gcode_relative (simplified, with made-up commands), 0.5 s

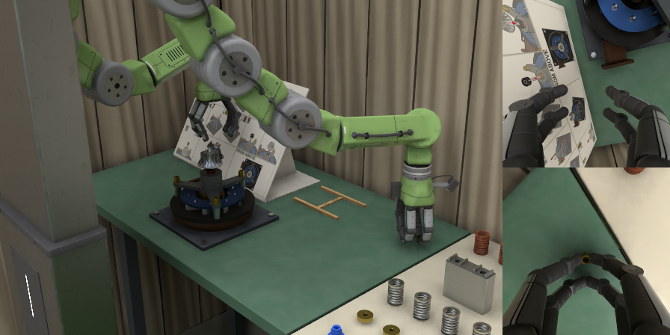R 564 -326 16, 0 0 -100, -54 -84 0, 6, tips 18 -11 146, 18 11 146, -18 5 143, -18 -5 143. L 436 222 145, 0 0 -100, -97 25 0, 53, tips 18 34 147, 18 -34 147, -18 -34 146, -18 34 147. Base. Camera -534 -1170 773, 56 72 -40, 78 -62 -3

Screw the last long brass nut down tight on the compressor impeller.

T1 G91 G1 X-6.0 Y7.8 Z21.8 A0.0 B0.1 C2.0 S0.0
T1 M100 (thumb) -0.1 -1.8 1.9
T1 M100 (index) 0.0 2.2 2.3
T1 M100 (middle) 0.0 1.3 2.5
T1 M100 (ring) 0.0 -2.9 2.7
T2 G91 G1 X0.0 Y0.0 Z0.0 A0.0 B0.0 C0.0 S52.9
